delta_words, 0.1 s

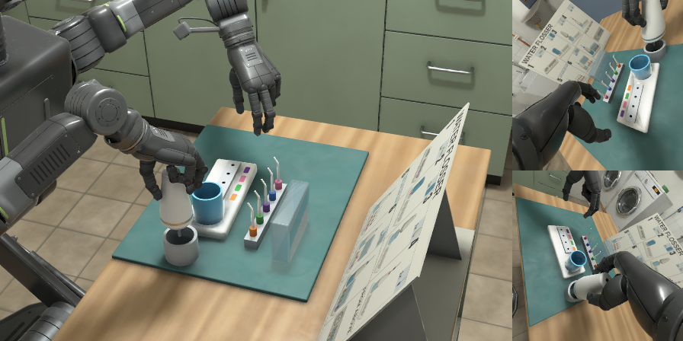R -167 798 1033, 0 100 0, 90 0 43, 36, tips 16 21 124, 23 71 125, 6 71 125, -10 40 60, -21 40 54. L -41 813 1265, 0 100 0, -50 0 87, 66, tips 15 -6 124, 24 -87 125, 6 -88 126, -10 -40 66, -21 -39 59. Base. Camera 954, -2 60 80, 100 4 0

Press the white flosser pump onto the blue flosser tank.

R right 8 up 43 away 14 cw 3 close 15t503532490i499485496m500486495r500501497l500500499 L right 0 close 1t500499500m500500500l500500500 B500500500
